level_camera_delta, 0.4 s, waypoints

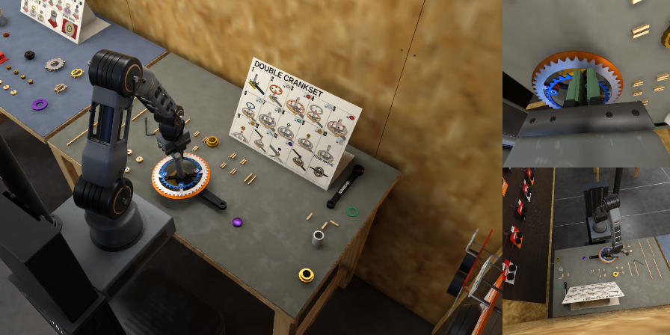R -252 1197 1028, 0 100 0, 76 0 65, 8. Base. Camera 1273, 0 78 63, 100 0 0

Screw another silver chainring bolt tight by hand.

R514500503500609500492 B500500500
